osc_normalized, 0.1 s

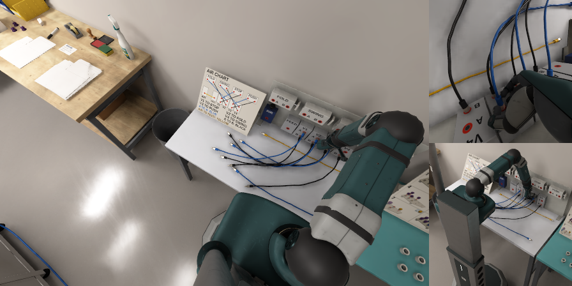R 664 -127 955, 52 -60 -61, -2 70 -71, 13, tips 18 27 106, 17 67 108, 7 44 73. Base. Camera -6 204 1846, 38 22 -90, 50 -86 0

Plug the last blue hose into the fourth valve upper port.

[-0.069, 0.011, 0.054, 0.004, -0.003, -0.012, 0.73, 0.000, 0.000, 0.000, 0.000, 0.000, 0.000, 0.000, 0.002, 0.007, 0.000, 0.000, 0.000]
